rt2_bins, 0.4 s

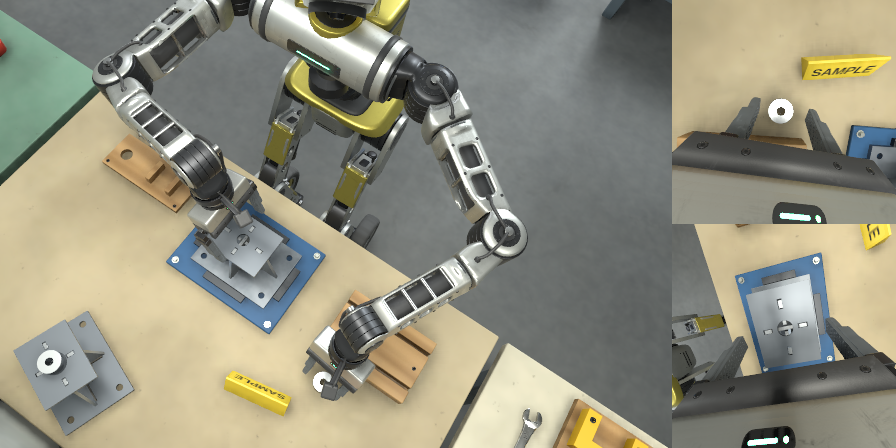R 438 52 1021, 1 30 -95, 100 -2 0, 110. L 571 333 926, 38 -6 -92, -14 -99 0, 64. Base. Camera 692 328 1981, -36 -13 -93, -53 84 9

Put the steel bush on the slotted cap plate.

0 123 65 142 128 128 128 0 128 128 128 128 128 128 107 128 128 128
